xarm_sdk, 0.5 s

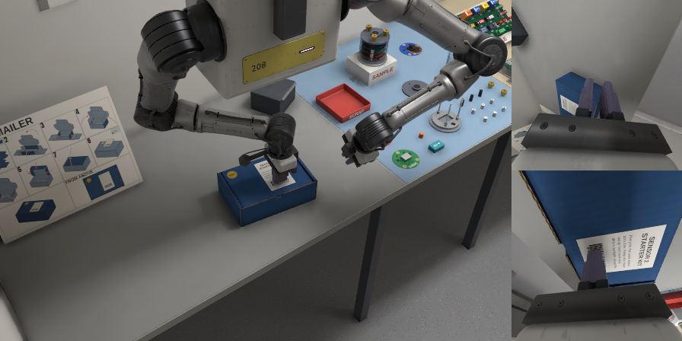R 19 36 913, -2 1 -100, -100 7 2, 0. L 88 224 962, -47 3 -88, 88 -5 -47, 14. Base. Camera 1056 -610 2151, -62 34 -70, 50 87 -2
right.set_servo_cartesian([18.8, 36.3, 913.5, 178.6, 0.2, -93.9])
right.set_gripper_position(0)
left.set_servo_cartesian([88.4, 224.2, 961.9, -152.1, 0.0, 86.4])
left.set_gripper_position(129)
base.move(0.0, 0.0, 0.0)

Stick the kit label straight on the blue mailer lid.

right.set_servo_cartesian([24.4, 36.1, 902.0, 178.5, 0.1, -93.9])
right.set_gripper_position(4)
left.set_servo_cartesian([88.3, 224.0, 961.7, -152.1, 0.0, 86.4])
base.move(0.0, 0.1, 0.0)
